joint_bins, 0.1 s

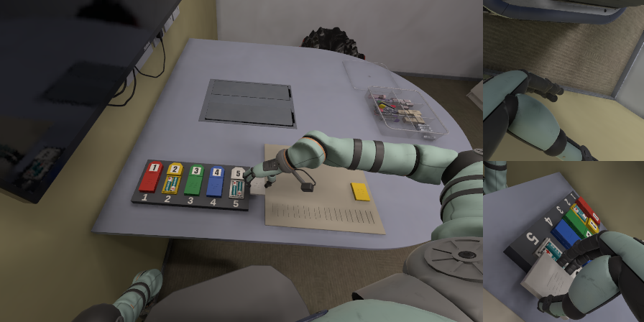R joints 39 72 -52 121 -111 44 147, 397 -178 810, 2 8 -100, 34 93 9, 40, tips 13 13 105, 19 64 105, 3 65 105. L joints 24 1 -1 11 11 -89 1, 109 304 469, -79 60 -5, 8 19 98, 81, tips 13 10 103, 18 -89 104, 3 -90 105. Torso joints 214. Base. Head -17 46. Camera 151 -25 1326, 54 -21 -81, -29 -96 5

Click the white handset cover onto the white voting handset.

133 117 125 125 117 134 136 79 128 128 128 128 128 128 128 128 128 128 128 128 128 128 128 128 255 128 128 128 128 128 128 128 128 128 128 128 128 128 128 128
